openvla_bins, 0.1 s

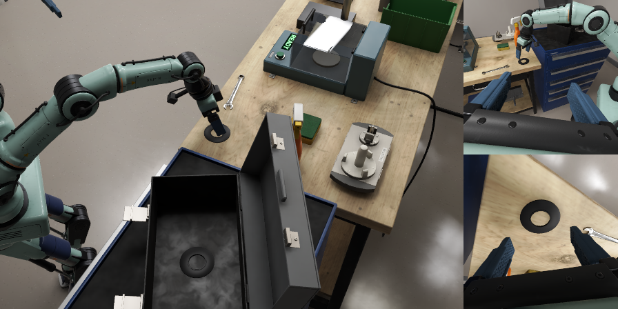R -46 -106 1517, 29 55 78, -26 -74 62, 94. L -470 -447 1507, 67 73 -17, -74 61 -30, 94. Camera 1139, 1 -66 -75

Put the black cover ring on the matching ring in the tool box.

128 128 128 128 128 128 255 128 128 128 128 128 128 255
